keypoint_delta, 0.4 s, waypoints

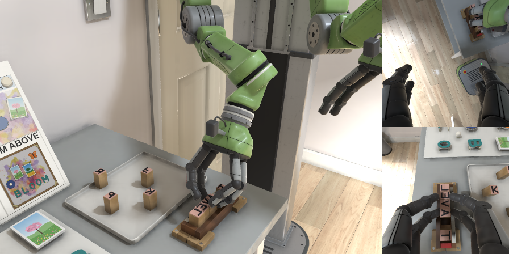R 35 426 543, -34 82 -47, -81 0 58, 18, tips 18 -19 144, 18 15 144, -18 17 145, -18 -18 145. L 307 276 562, -25 96 -16, -53 0 85, 126, tips 18 74 147, 18 -74 147, -18 -74 147, -18 74 147. Camera 485, 0 45 89, 100 0 0

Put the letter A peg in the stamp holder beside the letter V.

R500502500518500486479499514t500490502i500514503m500510501r500490501 L500500499
